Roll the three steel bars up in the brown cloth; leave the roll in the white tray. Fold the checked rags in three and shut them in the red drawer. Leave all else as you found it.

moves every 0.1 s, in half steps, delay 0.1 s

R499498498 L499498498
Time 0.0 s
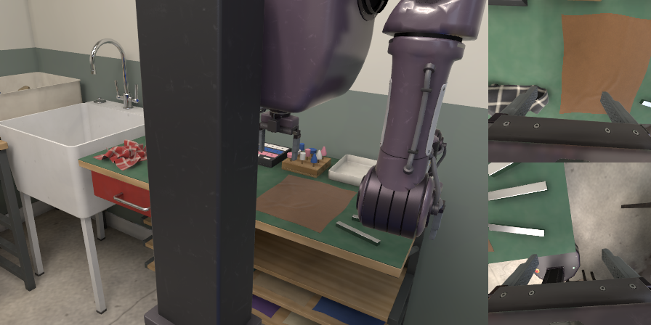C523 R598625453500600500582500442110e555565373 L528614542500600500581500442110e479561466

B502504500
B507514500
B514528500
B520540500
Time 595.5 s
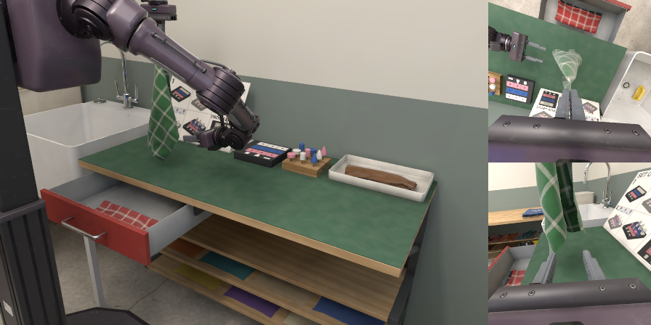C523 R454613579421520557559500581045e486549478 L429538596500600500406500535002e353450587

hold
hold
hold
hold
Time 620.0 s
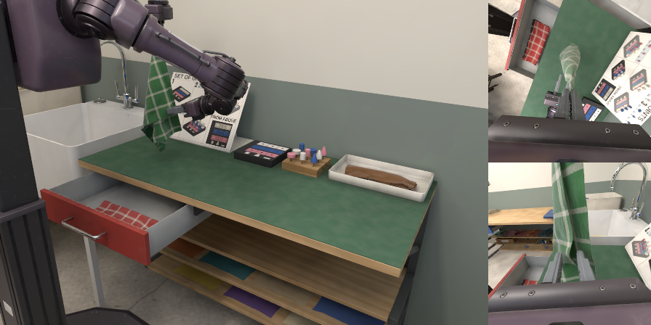C523 R436592591410524536538500593023e486545494 L429538596500600500519500598002e353453591

hold
R496498500500500500492
hold
hold
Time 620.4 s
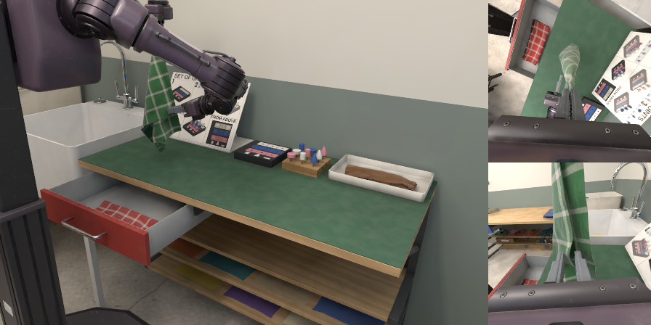C523 R436592591410524536538500593015e486545494 L429538596500600500519500598002e353453591

hold
R496500497502500499492
R496500497502500499492
R497498499500500500504
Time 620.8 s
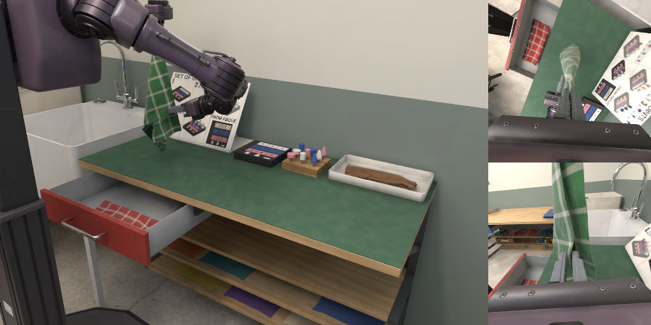C523 R436593591410524537538500593004e486545494 L429538596500600500519500598002e353453591

hold
R496498500500500500495
hold
hold
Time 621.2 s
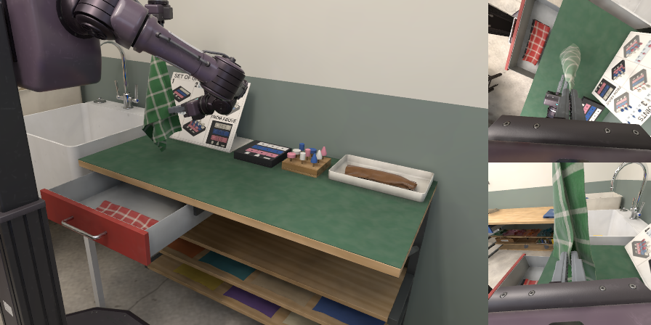C523 R436592591410524537538500593007e486545494 L429538596500600500519500598002e353453591

hold
hold
hold
hold
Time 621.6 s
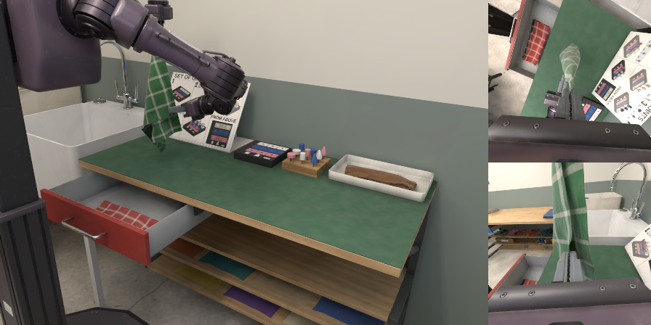C523 R435592591410524537538500593002e486545494 L429538596500600500519500598002e353453591

hold
hold
hold
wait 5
R498498496 L497498499500494500500
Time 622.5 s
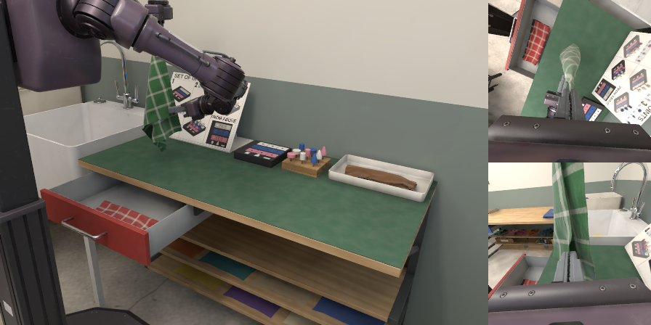C523 R435593591410524537538500593002e486545494 L429538596500600500519500598002e353453591

R500496496499500498500 L496498500500490500500
R502494495497502495500 L495500498500482500500
R503492492496504493500 L493500499500476500500
R505492488496504493500 L493498499502470499500
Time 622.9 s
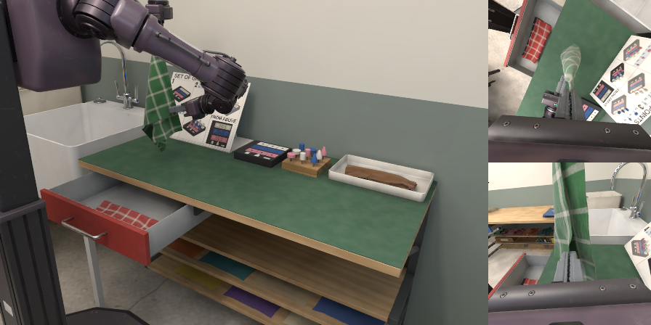C523 R436592591411527537539500592002e487545491 L428539596500600500509500600002e353454592

R508492489496504491500 L493498499502466499500
R508492489496504491500 L494498501500466500500
R508490489496504491500 L494500501500466500500
R508490489496504491500 L494500501500464500500
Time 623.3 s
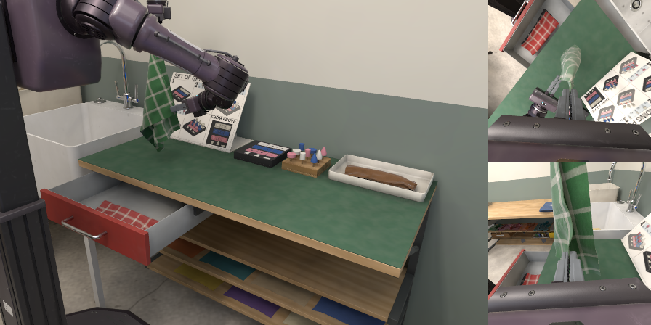C523 R438591589414533539541500591002e488543488 L428538596500600500487500599002e352455593

R509490491496504491500 L493498499500464500500
R508492489497504490500 L493498499499466498500e501502502
R508490489497504490500 L491500500500466500500e500496496
R508490489496504491500 L491498500500466500500e501494493
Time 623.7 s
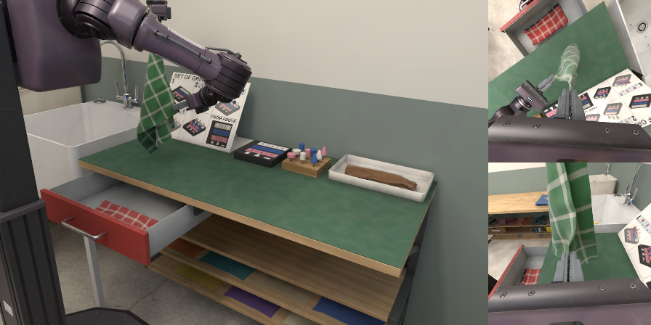C523 R441589587418540540544500590002e490541484 L427538597500600500461500592002e351456594

R510490488496504491500 L493498499500466500500e501498497
R510490488496504491500 L492502502500466500500
R508490489495504489500 L490504503500464500500
R508488489492504488500 L490504503500464500500
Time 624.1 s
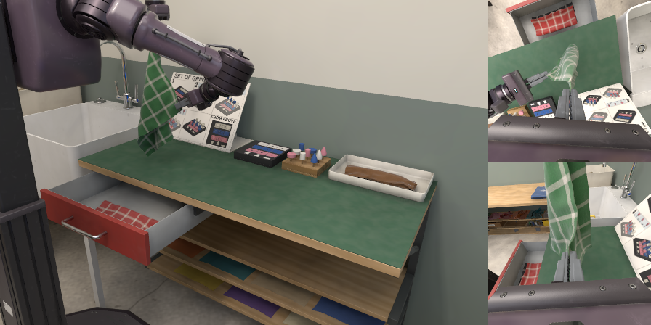C523 R444587584422547542547500588002e492539480 L426539597500600500438500579002e350456594

R509486487491504487500 L487504502500466500500e496502502
R509486487491504487500 L486506503500466500500e496494496
R509484487493504486500 L487506502500466500500e496500502
R509486487493504486500 L487506502500466500500e497508508
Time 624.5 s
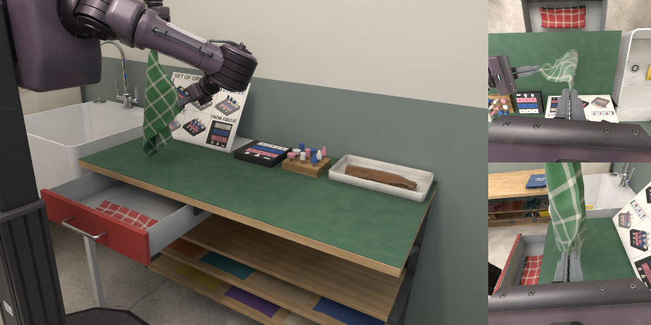C523 R446584582428557541550500587002e493536478 L424540598500600500419500559002e349456595

R510486488491504487500 L487506502500466500500
R510486488491502487500 L487506504500464500500
R508486489491502487500 L487506504500464500500
R507486488491504487500 L488506504500466500500e497500504
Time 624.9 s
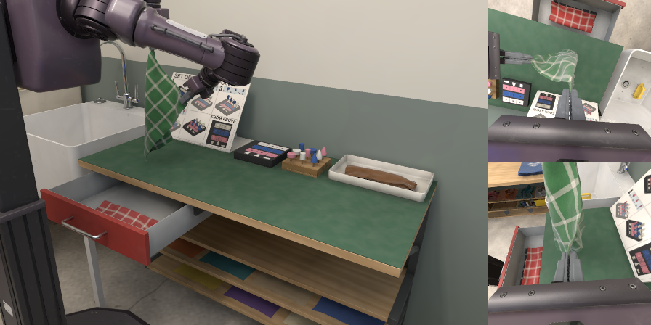C523 R449581579436566539552500585002e495532477 L422542599500600500406500535002e347458597

R509486487491504487500 L487506502502466499500e496492496
R508484485491504487500 L487506502502466499500e496500500
R508482485491504487500 L486506503500466500500e497508508
R510480488490504485500 L487508504500466500500e496512511
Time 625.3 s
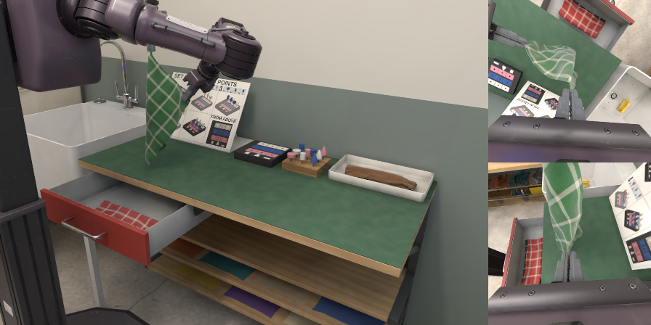C523 R451579577444575536555500584002e496528478 L420543599500600500400500510002e345457597

R508480489488502481500e508470521 L487512504500464500500e496512511
R505476488488502481500e508460525 L485514505500464500500
R506472490486502480500e506454530 L483512506500466500500
R505472488486502480500e504454531 L482512504500466500500
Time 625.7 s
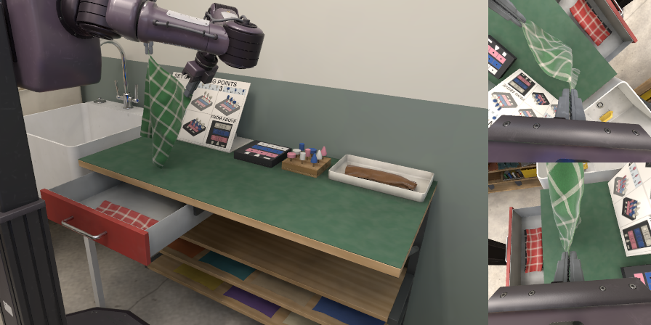C523 R454574574456584531557500582002e497522480 L418546601500600500402500482002e343460600

R505472488486502480500e502450537 L483514502500466500500
R505472488486502480500e499450534 L484514503500466500500
R505470488486502480500e497448535 L487514504500466500500e503508505
R505470487486500480500e494440537 L484514503500464500500e493516512
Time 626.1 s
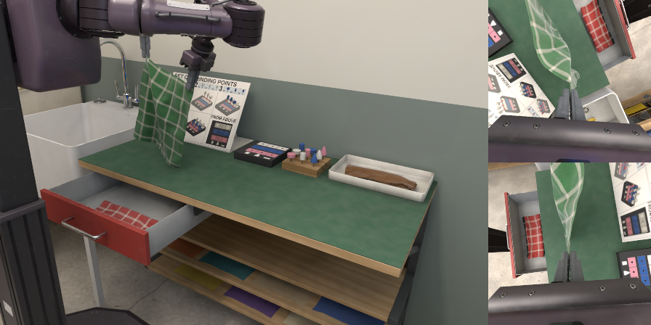C523 R456567572471594521558500581002e498508489 L414549602500600500411500454002e341463602

R505472487486500480500e489426537 L484514503499464498500e489520514
R505470488485502478500e482416536 L484514503499466498500e492508506
R505468488485502478500e475412539 L484514503500466500500e497496499
R504472489485500478500e469418537 L486514503500470500500e498500501
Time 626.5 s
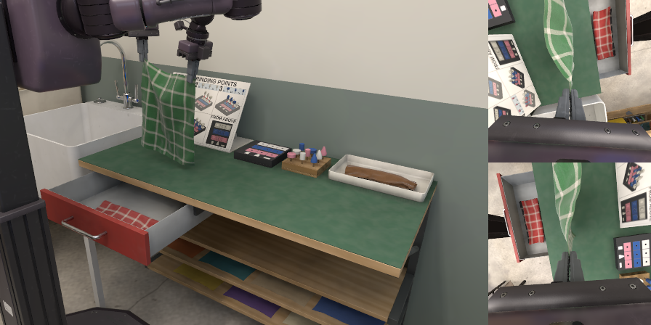C523 R458562569484598512558500581002e496495494 L412553603500600500424500435002e338465604

R505476491486500480500e467430536 L487514502500474500500
R502480495489500487500e471448528 L491510500500480500500
R500486496494500492500e480468519 L494504501502488499500
Re490486512 L497502499502494499500
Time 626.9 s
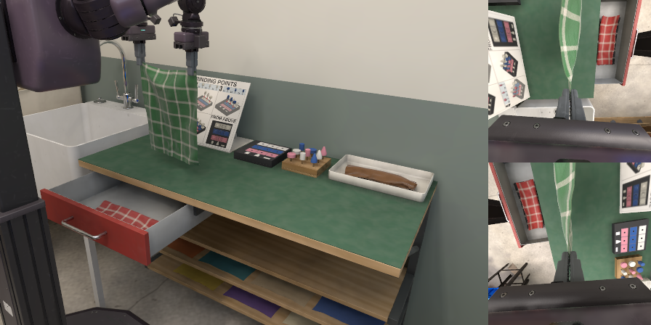C523 R459556568498600501559500581002e489480500 L409556604500600499439500421002e337465605

L498500496500498500500
R500500496500500500500
hold
hold
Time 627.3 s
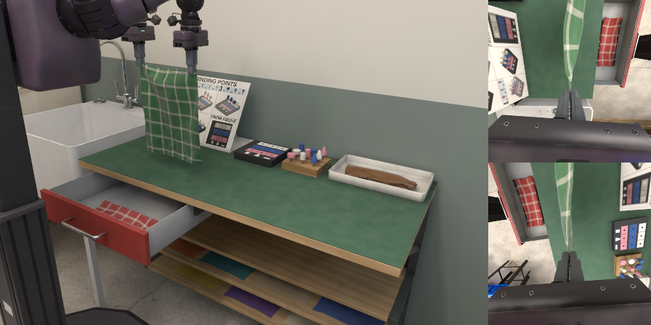C523 R459556568500600500559500581002e488478501 L409556604500600500441500419002e336466605

R497498499
L499498498
L501498497
hold
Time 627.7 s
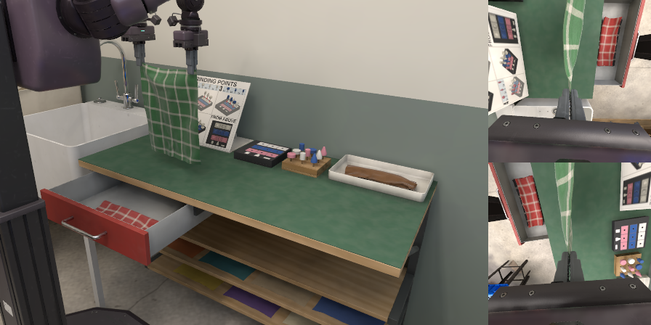C523 R459556568500600500558500581002e488478501 L409556604500600500441500419002e336466605

hold
hold
hold
hold
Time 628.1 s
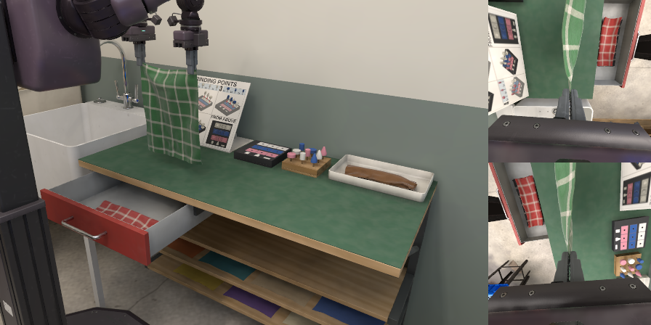C523 R459556568500600500558500581002e488478501 L409556604500600500441500419002e337466605

hold
hold
hold
hold
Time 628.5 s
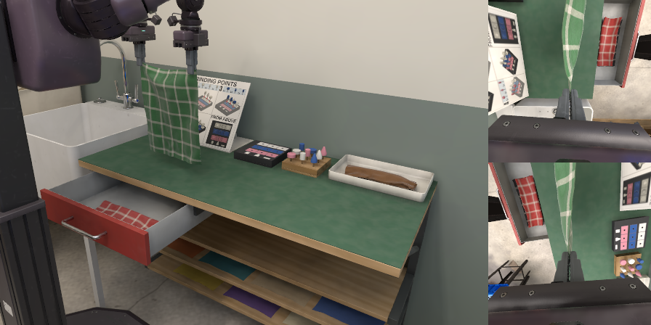C523 R459556568500600500558500581002e488478501 L409556604500600500441500419002e337466605

hold
hold
B500497500
B501490500
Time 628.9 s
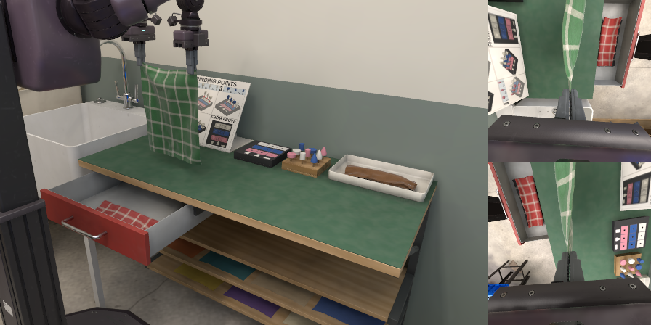C523 R459556568500600500558500581002e488478501 L409556604500600500441500419002e337466605

B502482500
B503475500
B503469500
B503462500
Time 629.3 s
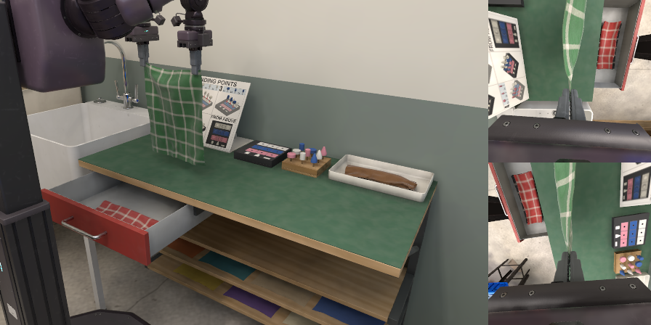C523 R466556564500600500558500581002e498478495 L416556600501600500441500419002e346466599

B504456500
B505451500
B505448500
B505444501
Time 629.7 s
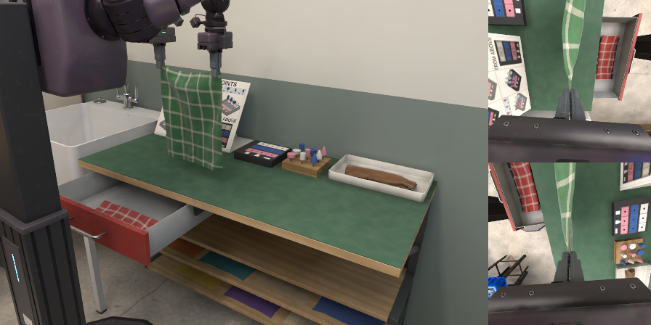C523 R481556555500600500558500581002e511478487 L431556591500600500441500419002e359466592

B506441501
B506439500
B506438500
B506438500
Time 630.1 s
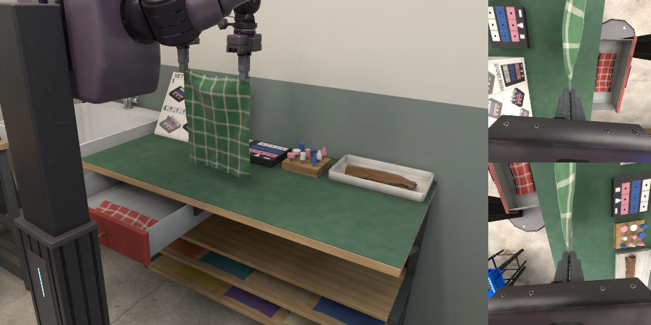C523 R503556542500600500558500581002e533478474 L454556578500600500441500419002e381466578

B506439500
B506440500
B506442500
B505446500
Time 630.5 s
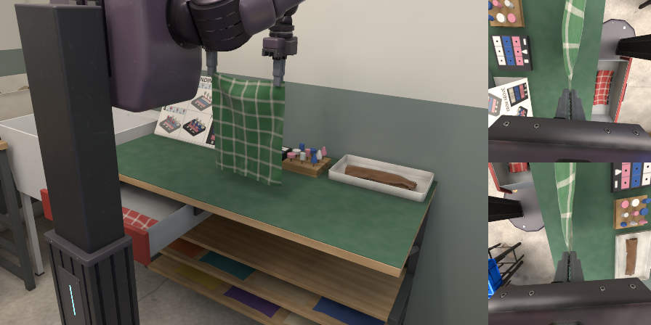C523 R527556527500600500558500581002e557478460 L478556563500600500441500419002e405466564

B504451500
B504455501
B504461501
B504467500
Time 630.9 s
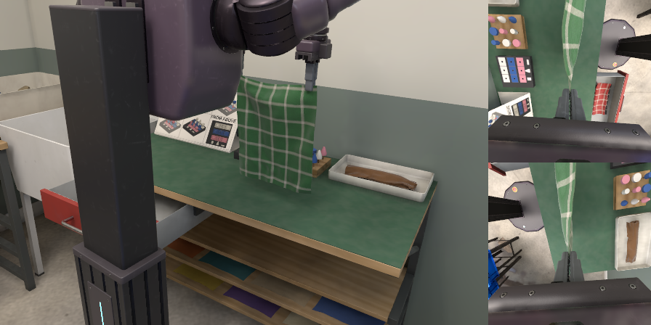C523 R547556515500600500558500581002e576478449 L497556551500600500441500419002e424466553

B503474500
B502480500
B501488500
B500495500
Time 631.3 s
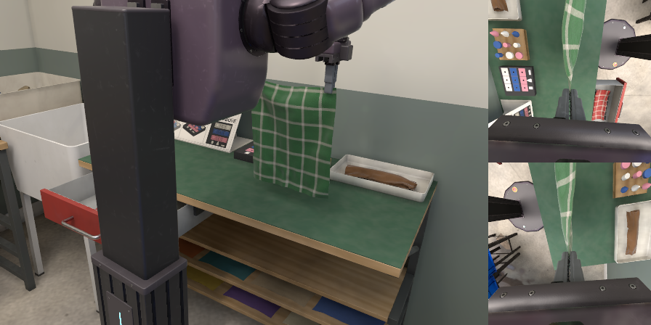C523 R558556510500600500558500581002e587478443 L508556546500600500441500419002e435466547

hold
hold
hold
hold
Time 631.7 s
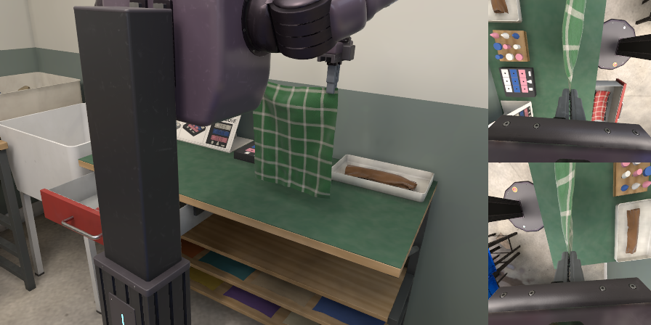C523 R558556509500600500558500581002e588478442 L508556545500600500441500419002e435466546

hold
hold
hold
hold
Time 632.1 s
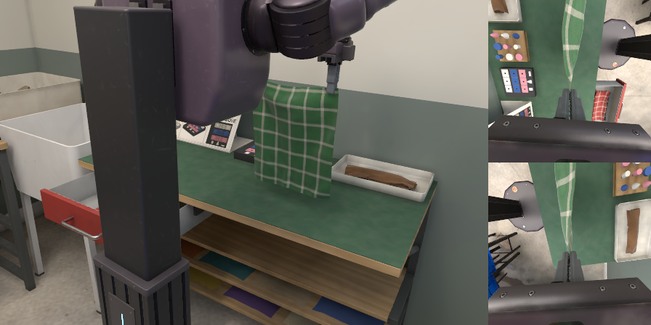C523 R559556509500600500558500581002e588478442 L509556545500600500441500419002e436466546

hold
hold
hold
hold
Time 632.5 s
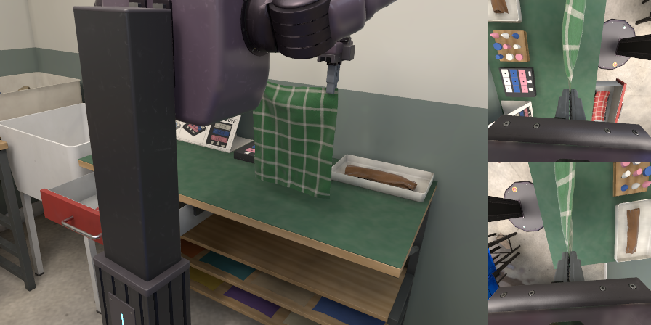C523 R558556509500600500558500581002e588478442 L508556545500600500441500419002e436466546

hold
hold
hold
hold
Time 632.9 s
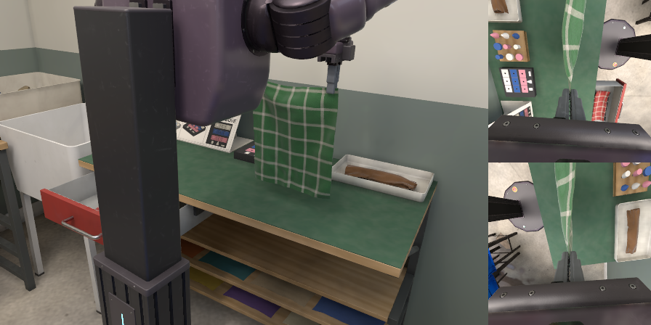C523 R558556509500600500558500581002e588478442 L509556545500600500441500419002e436466546

hold
hold
hold
hold
hold
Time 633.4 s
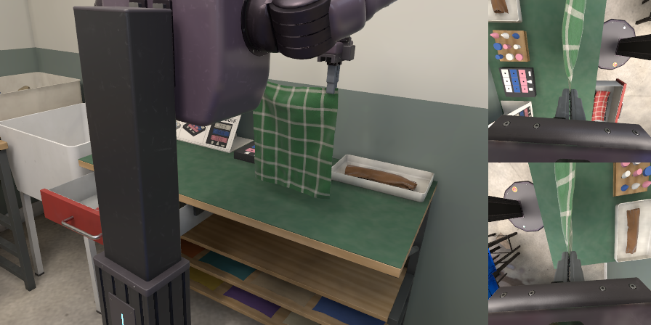C523 R558556509500600500558500581002e588478442 L509556545500600500441500419002e436466546

R503500505 L502500504
R507502514e489490514 L504500513
R513506527e480480523 L511502526500498500500
R517506539500498500500e477478529 L516504537
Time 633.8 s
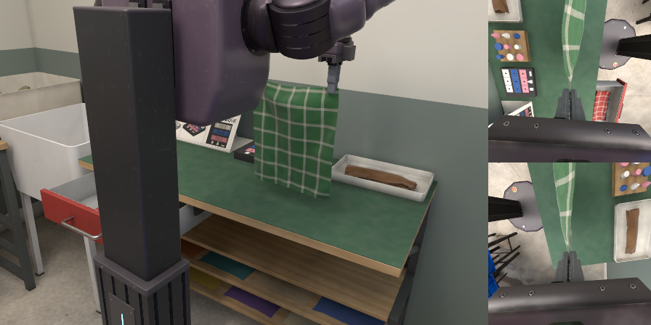C523 R559556511500600500558500581002e587477443 L509556546500600500441500419002e436466546

R521508548e469478537 L518506545500498500500
R525508555502498499500e465478542 L520506550502496499500
R527508554502498499500e467490545 L520506550
R526508552502498499500 L522506549
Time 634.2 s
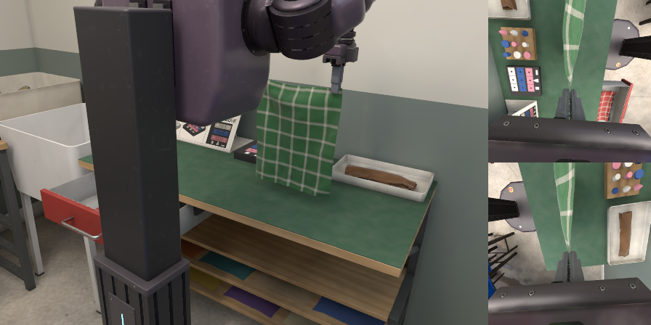C523 R564558521500600500557500582002e580472450 L513558557500600500443500418002e441467546

R524512548 L522508545500498500500
R524512544502498499500 L520510541
R522516536 L520512537
R520516532 L519516533
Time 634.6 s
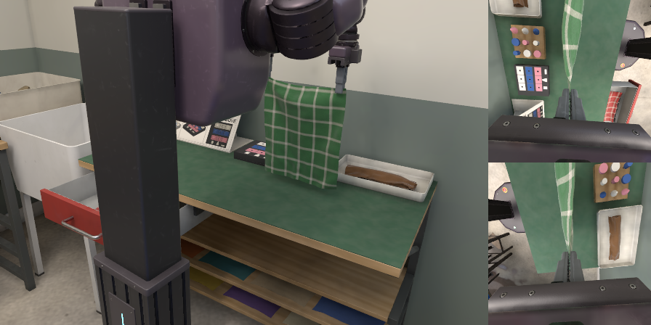C523 R571561534500600500556500583002e575474461 L519560569500600499444500417002e450470546

R519518529 L519516529
R517518525 L515518526502498499500
R512522514 L511522517
R505524506 L504524504
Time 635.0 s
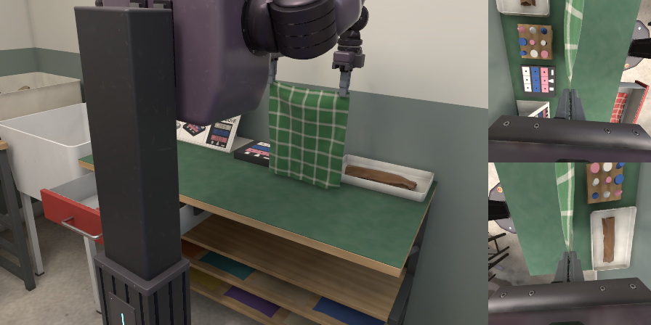C523 R575565540500600500556500583002e572477466 L523564575500600500444500417002e454473546

R497528495 L496526493
R489530483 L488530484502500499500e498526514
R485534474502500499500 L484534477504500498500
R482536469503500496500 L480536469504500498500
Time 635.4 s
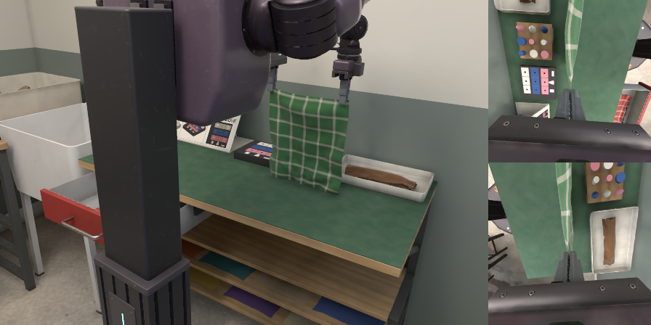C523 R575572540500600500555499583002e573481466 L523570575500600501444501417002e454477548

R479536466505500497500 L479536466504500496500
R477538462507500496500 L475538463506500495500
R476538461507500496500 L474540461506500495500
R475538463506500495500 L477538462507500496500
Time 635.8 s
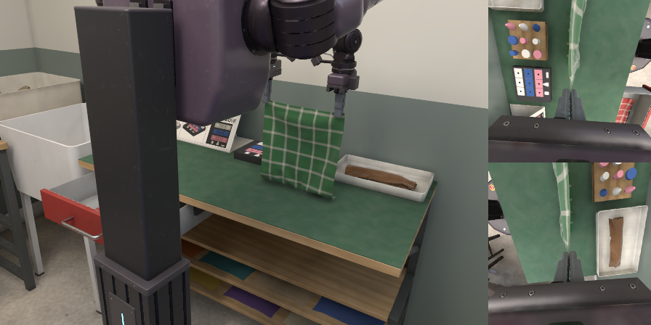C523 R570581532503600505555494583002e581484459 L518580567504600505444506417002e446481552

R475538463506500495500 L477540462507500496500
R477538462507500496500 L475540463504500496500
R478538464507500496500 L475538463506500495500
R477538462506500495500 L476538461506500495500
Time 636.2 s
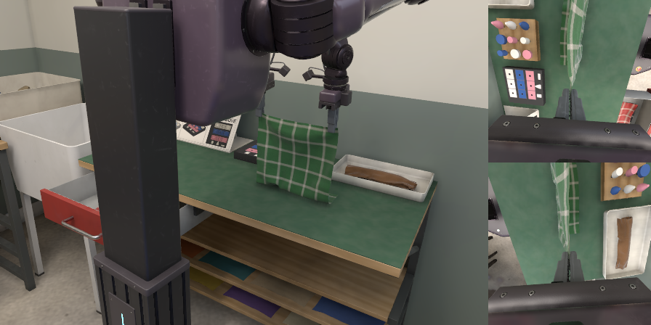C523 R565589525506599509555489583002e584487456 L513588560506599509445511417002e443484554

R477538462506500495500 L474540461507500496500e489528510
R477538462507500496500 L475540463507500496500e492536511
R475538463505500497500 L475540463504500496500
R475538463505500497500 L477538462504500496500
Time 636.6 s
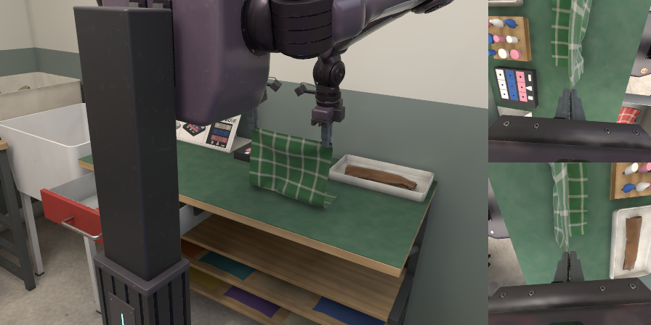C523 R560598518510598514554483582002e587491453 L508597552509599514445517418002e439490556

R475540463507500496500e500516504 L475538463505500497500
R477540462506500495500e500518504 L475540463505500497500e501536506
R477536462504500496500e504534500 L475540463506500495500e493546508
R475538463505500497500e512548492 L475538463506500495500e496542504
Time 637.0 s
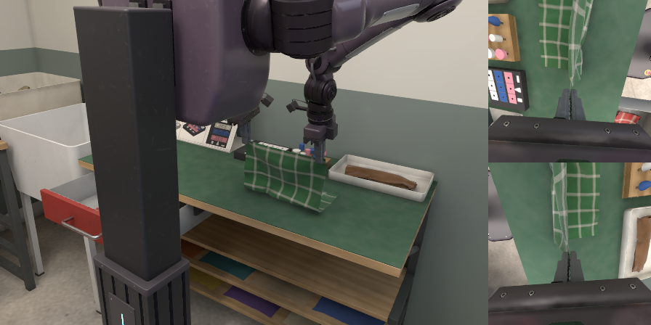C523 R555607510513597519554478581002e588495453 L503606544512598518445522419002e439496557

R475538463505500497500e509548496 L475538463505500497500
R477538462505500497500e504540498 L475540463505500497500e501540502
R477540462505500497500e507546492 L476540461504500496500e492552502
R475538463504500496500e505552491 L477538462504500496500e497548499
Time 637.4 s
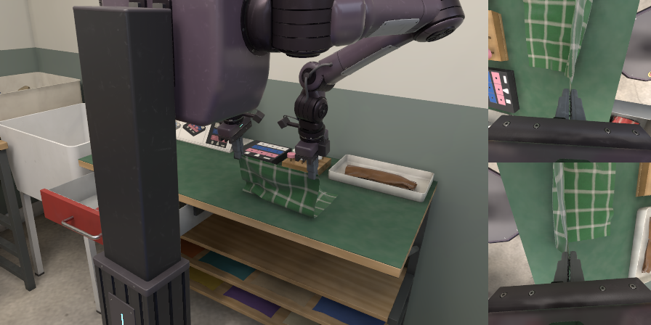C523 R550616502515596522553473580002e590504452 L498615536515596522446527420002e438505558

R476536465504500496500e500544496 L476536465505500497500e497548499
R479534466505500497500e501542493 L477534467505500497500e488552495
R480530469504500498500e500536491 L478532469
R480528469504500498500e499542485 L480530469504500498500
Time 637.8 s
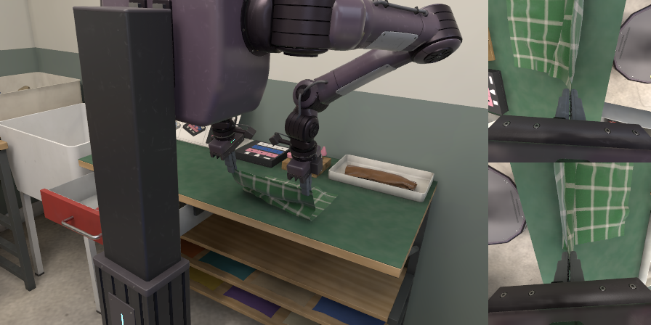C523 R545624494517595525553469579002e590515450 L493623529517595526447531421002e437517558

R481526471504500498500e500544482 L483528470e495536494
R482524473504500498500e498534487 L481526471504500498500e483542493
R483522475e497524495 L483522475e488532493
R484520477502500499500e499526489 L485520478501500497500e496518493
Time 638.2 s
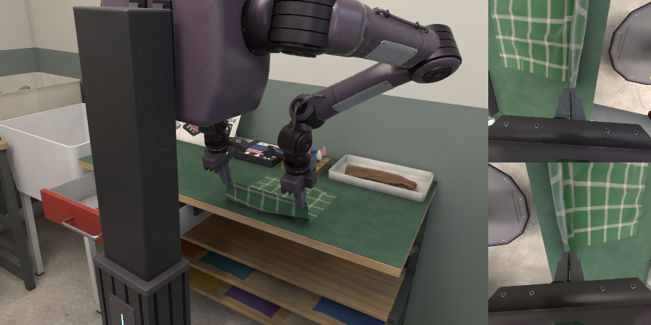C523 R541631487519594528552467579002e590524447 L488631521518594528447533422002e435527556

R489514483e499522485 L489516483
R495508489e503516483 L494508487502500499500
Re500508491 L496502493
hold
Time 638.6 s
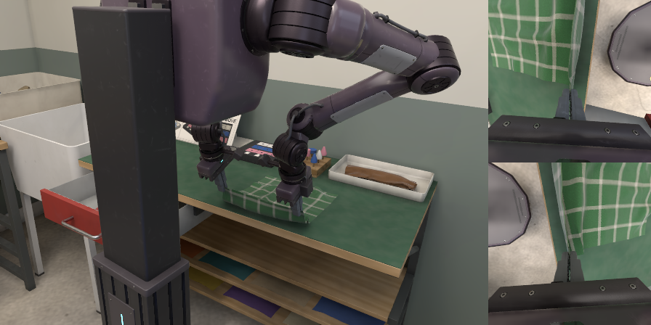C523 R539634485519594528552466578002e590528444 L486634519519594528448534422002e435528555

hold
hold
hold
hold
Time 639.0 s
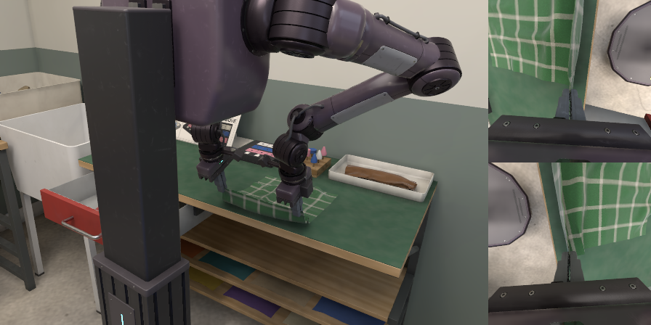C523 R539634485519594528552466578002e590528444 L486634519519594529448534422002e435528555

R501500497 L499500498
hold
hold
hold
